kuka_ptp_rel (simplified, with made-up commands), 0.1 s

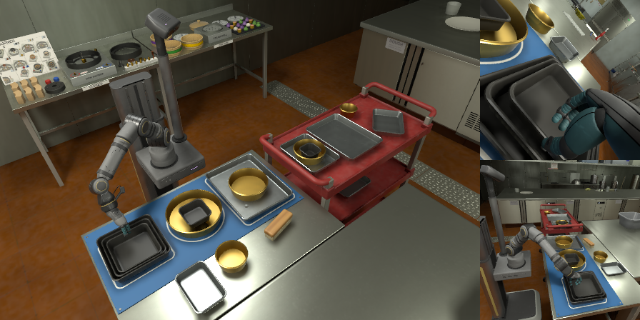R joints 41 34 -15 80 48 54 -80, 452 -353 872, -2 -1 -100, 100 5 -2, 22, tips 13 19 105, 18 54 103, 3 52 101. Torso joints 435. Base. Camera 1456 -434 1990, -63 42 -66, 58 81 -5

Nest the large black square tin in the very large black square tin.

PTP_REL {A1 -0.08, A2 -1.42, A3 -0.56, A4 -1.95, A5 -1.04, A6 2.37, A7 2.51}
GRIP(25.5)
SET_thumb({thumb_x 0.3, thumb_y 2.3, thumb_z -0.1})
SET_index({index_x -0.4, index_y -0.9, index_z 1.2})
SET_middle({middle_x -0.1, middle_y 1.0, middle_z 0.7})
